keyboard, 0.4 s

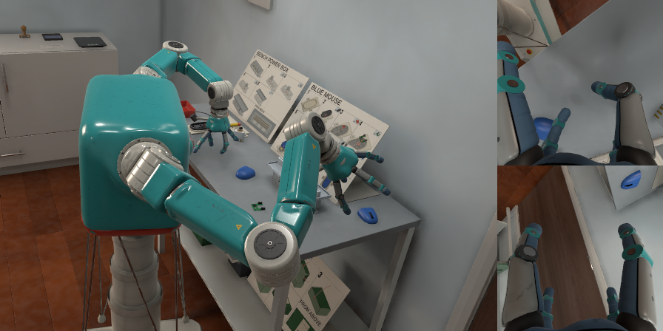R 320 525 914, 76 64 14, 49 -70 52, 126, tips 0 -73 123, 72 0 123, 0 72 123, -72 0 123. L -44 742 1473, 0 100 2, -65 -1 76, 47, tips 0 30 123, 96 0 108, 0 -30 123, -93 0 111. Base. Camera 795, 5 48 88, 100 -10 0

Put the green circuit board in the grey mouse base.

L> d38 f1 s108 e11 x1
